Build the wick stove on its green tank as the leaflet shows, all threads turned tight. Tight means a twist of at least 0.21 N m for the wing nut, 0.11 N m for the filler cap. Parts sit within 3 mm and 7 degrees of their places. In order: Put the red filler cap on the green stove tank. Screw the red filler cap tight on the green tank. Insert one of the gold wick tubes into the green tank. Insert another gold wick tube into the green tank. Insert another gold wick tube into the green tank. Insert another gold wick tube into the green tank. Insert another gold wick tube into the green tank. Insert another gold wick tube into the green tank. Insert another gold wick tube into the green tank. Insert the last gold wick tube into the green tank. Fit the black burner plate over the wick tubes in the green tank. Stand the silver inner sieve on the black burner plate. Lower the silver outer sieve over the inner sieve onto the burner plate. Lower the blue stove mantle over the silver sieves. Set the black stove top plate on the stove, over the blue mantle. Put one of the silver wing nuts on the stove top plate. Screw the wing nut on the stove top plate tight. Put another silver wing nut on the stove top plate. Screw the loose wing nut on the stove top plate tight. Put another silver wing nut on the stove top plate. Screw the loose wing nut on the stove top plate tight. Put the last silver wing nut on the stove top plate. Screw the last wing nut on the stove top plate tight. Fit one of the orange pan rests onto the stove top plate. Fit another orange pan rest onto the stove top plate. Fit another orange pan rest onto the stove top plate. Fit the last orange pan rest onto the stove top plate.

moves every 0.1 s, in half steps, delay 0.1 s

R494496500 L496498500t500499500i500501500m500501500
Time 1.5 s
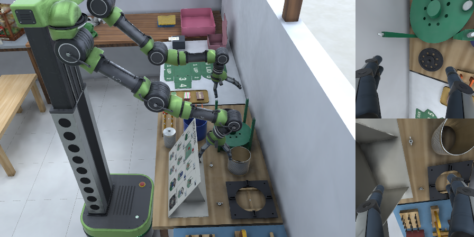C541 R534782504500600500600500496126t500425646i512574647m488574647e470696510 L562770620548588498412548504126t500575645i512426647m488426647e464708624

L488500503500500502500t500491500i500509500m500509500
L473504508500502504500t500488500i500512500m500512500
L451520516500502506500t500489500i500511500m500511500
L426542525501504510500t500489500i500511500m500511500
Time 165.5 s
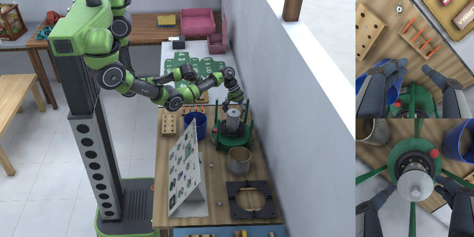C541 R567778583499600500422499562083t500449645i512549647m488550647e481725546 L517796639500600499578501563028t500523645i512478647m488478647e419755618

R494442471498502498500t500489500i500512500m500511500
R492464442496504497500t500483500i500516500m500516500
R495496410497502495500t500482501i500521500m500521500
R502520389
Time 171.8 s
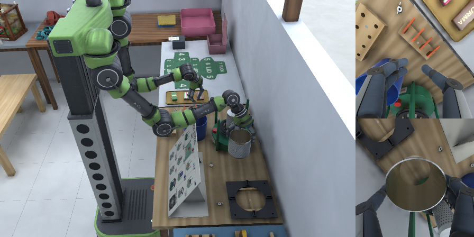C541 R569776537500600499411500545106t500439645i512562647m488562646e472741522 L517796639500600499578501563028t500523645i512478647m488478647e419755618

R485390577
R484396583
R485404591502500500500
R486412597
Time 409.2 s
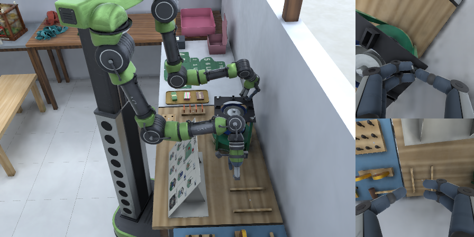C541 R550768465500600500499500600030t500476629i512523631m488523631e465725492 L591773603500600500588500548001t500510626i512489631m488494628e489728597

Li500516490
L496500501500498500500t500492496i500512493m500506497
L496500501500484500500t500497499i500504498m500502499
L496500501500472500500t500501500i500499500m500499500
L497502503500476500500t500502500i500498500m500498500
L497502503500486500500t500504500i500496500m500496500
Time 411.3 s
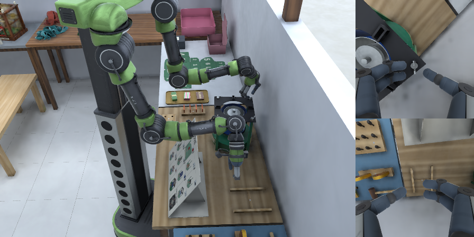C541 R550768465500600500499500600030t500476629i512523631m488523631e465725492 L591768604500600500581500559030t500524630i512477630m488477631e491727597

L496526499t500495500
L498530501t500495500i500505500m500505500
L498524501500502500500t500495500i500506500m500505500
L498512501t500495500i500506500m500505500
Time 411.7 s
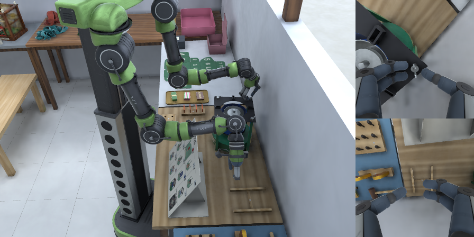C541 R550768465500600500499500600030t500476629i512523631m488523631e465725492 L591772603499600500583501556022t500520630i512480631m488481631e491727597

Lt500495500i500505500m500505500
Lt500495500i500506500m500505500
Lt500495500i500506500m500505500
Lt500500499i500506500m500505500
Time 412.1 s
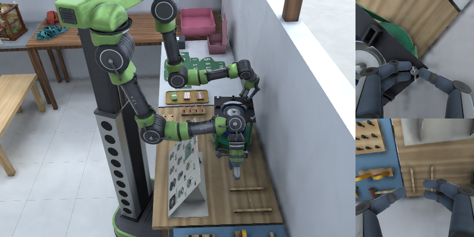C541 R550768465500600500499500600030t500476629i512523631m488523631e465725492 L591774604499600500583501555010t500514630i512487631m488487631e490727597

Lt500501499i500500499m500506499
L496500499500502500500i500500499m500506500
L498498501499510498500t500496499i500504498m500502499
L498498501499518498500t500490495i500508496m500505496
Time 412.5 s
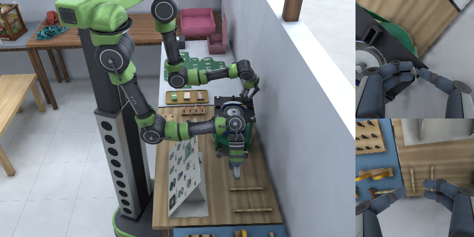C541 R550768465500600500499500600030t500476629i512523631m488523631e465725492 L590774603499600500584501555009t500516630i512488631m488491631e490728597

Lt500489494i500509496m500506495
L498498501500508500500t500489493i500510495m500507495
Lt500489493i500512494
Lt500492496i500513492
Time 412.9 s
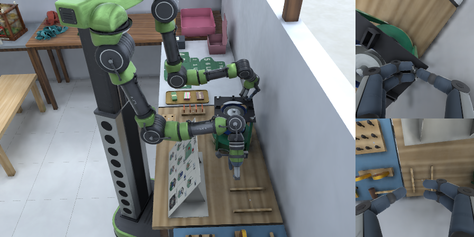C541 R550768465500600500499500600030t500476629i512523631m488523631e465725492 L591773603500600500588500548001t500510626i512489631m488495628e489728597

Lt500491496i500514492m500505498
Li500514491
Lt500490495i500515491m500506498
Li500516490
hold
L496502501500498500500t500491495i500513492
L497502503500486500500t500497498i500504497m500502499
L497502503501474502500t500501500i500499500m500499500
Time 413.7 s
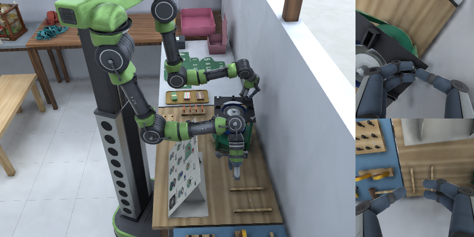C541 R550768465500600500499500600030t500476629i512523631m488523631e465725492 L591773603500600500588500548001t500510627i512489632m488495629e489728597

L497502503501476502500t500502500i500498500m500498500
Lt500504500i500496500m500496500
L497502503500494500500t500505501i500495500m500495501
L496500501t500514502i500489499m500486501
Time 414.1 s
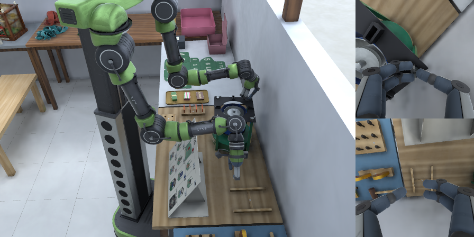C541 R550768465500600500499500600030t500476629i512523631m488523631e465725492 L591773603500600500581500559006t500513627i512487632m488493628e491727597

L496488501t500514502m500482502
L496476499t500508502m500480502
L498468499t500502501i500497500m500492501
L499470498m500499501
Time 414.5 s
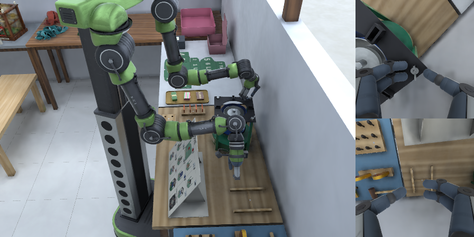C541 R550768466500600500499500600030t500476629i512523631m488523631e465725492 L590772604500600500580500559031t500525629i512478631m488477630e491727597

L499480498m500503500
hold
hold
Lm500501500
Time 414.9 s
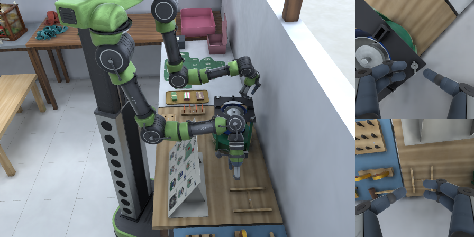C541 R550768465500600500499500600030t500476629i512523631m488523631e465725492 L591768603500600500580500559031t500524629i512477631m488476630e491727597

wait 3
L498504501500506500500t500501500i500499500m500499500
L498512501500510500500t500496500i500504500m500504500
L496524501500510500500i500505500
L498532501t500495500i500505500m500505500
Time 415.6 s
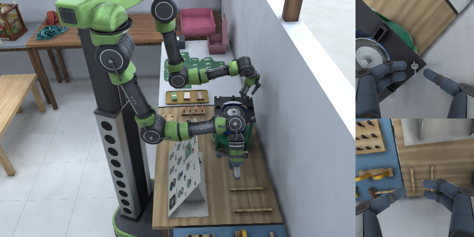C541 R550768465500600500499500600030t500476629i512523631m488523631e465725492 L591770603499600500583500556028t500523629i512478631m488478630e491727597

L498526501t500495500i500505500m500505500
Lt500495500i500505500m500505500
Lt500495500i500505500m500505500
Lt500495500i500505500m500505500
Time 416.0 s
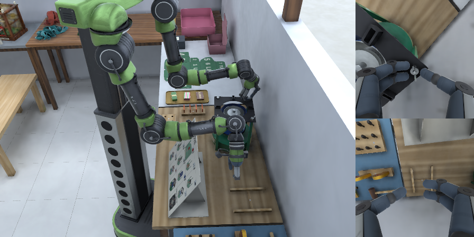C541 R550768466500600500499500600030t500476629i512523631m488523631e465725492 L591774604499600500583501555016t500517629i512484631m488484630e490727597

Lt500495500i500505500m500505500
Lt500500501i500505500m500505500
Lt500501500i500501500m500505500
L496498499500502500500i500500499m500505500
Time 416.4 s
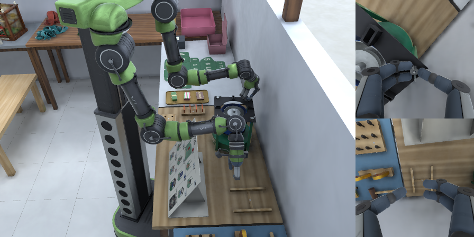C541 R550768465500600500499500600030t500476629i512523631m488523631e465725492 L591774604500600500583500555009t500514630i512488631m488489630e490727597

L498500501500510500500t500499499i500502499m500499500
L498500501500518500500t500492496i500506497m500503498
L498500501500516500500t500486492i500511495m500507495
L498498501t500483488i500514492m500512492
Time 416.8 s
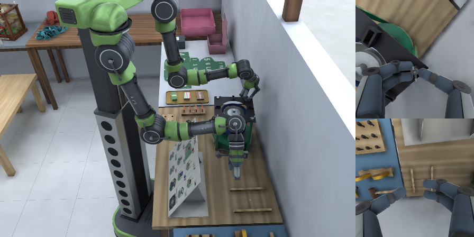C541 R550768465500600500499500600030t500476629i512523631m488523631e465725492 L591774603499600500587501550007t500513629i512488631m488490630e490728597

Lt500485490m500510494
Lt500489493i500516490
Lt500489494
hold
Lm500508496
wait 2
L496502501500486500500t500494497i500509495m500504498
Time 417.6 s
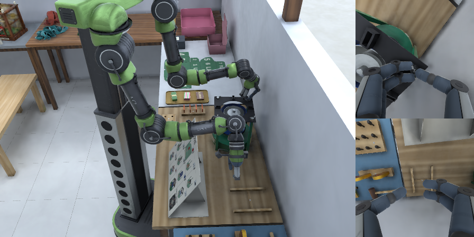C541 R550768465500600500499500600030t500476629i512523631m488523631e465725492 L591773603500600500588500548001t500510626i512489631m488494628e489728597

L497502503500472500500t500500499i500501500m500500499
L497502503500474500500t500501500i500498500m500498500
Lt500503500i500497500m500497500
Lt500504501i500495500m500496501
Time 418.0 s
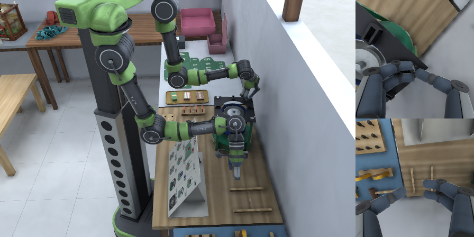C541 R550768465500600500499500600030t500476629i512523631m488523631e465725492 L591773603500600500582500557002t500510626i512488631m488493628e490727597

L496498501t500510502i500492500m500488501
L496488501t500515503i500490500m500484502
L496476501t500512502i500493499m500483502
L498468499t500505501m500492501
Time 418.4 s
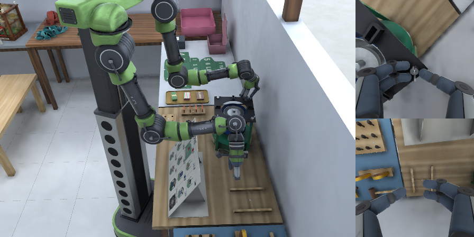C541 R550768466500600500499500600030t500476629i512523631m488523631e465725492 L591773604500600500581500559024t500522628i512479631m488481629e491727597

L498470499t500500501m500498501
L498480499
hold
hold
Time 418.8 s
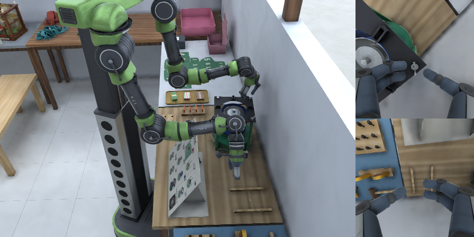C541 R550768465500600500499500600030t500476629i512523631m488523631e465725492 L591769604500600500581500559030t500524629i512477630m488477630e491727597

hold
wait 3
L498504499500504500500t500501500i500499500m500499500
L499512498500510500500t500496500i500504500m500504500
L498524501t500495500i500505500m500505500
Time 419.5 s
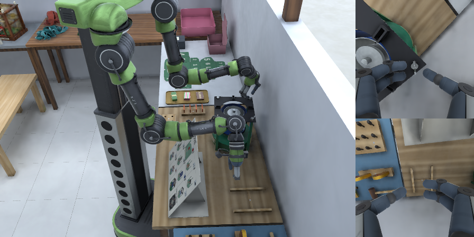C541 R550768465500600500499500600030t500476629i512523631m488523631e465725492 L591769604500600500582500558030t500524630i512477630m488477631e491727597

L498530501t500495500
L498524501t500495500i500505500m500505500
L498512499t500495500i500505500m500505500
Lt500495500i500505500m500505500
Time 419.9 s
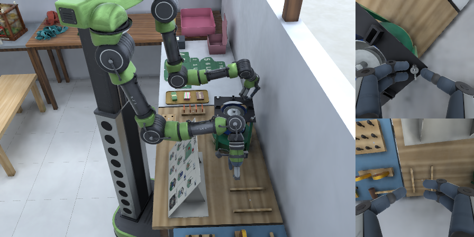C541 R550768465500600500499500600030t500476629i512523631m488523631e465725492 L591773604500600500583500555020t500519630i512482630m488482631e490727597

Lt500495500i500505500m500505500
Lt500495500i500505500m500505500
Lt500500499i500505500m500505500
Lt500501499i500501500m500505500
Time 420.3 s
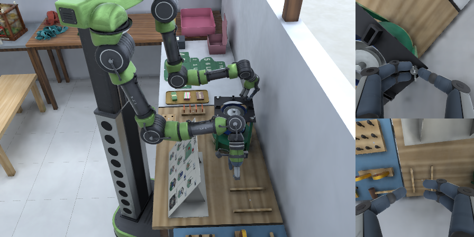C541 R550768466500600500499500600030t500476629i512523631m488523631e465725492 L591774604500600500583500555009t500514630i512488631m488487631e490728597

L496500501502502499500m500505500
L498498501502510499500i500499500m500505500
L498498501500518500500t500496498i500503499m500502499
L498498501500516500500t500489494i500508496m500505496
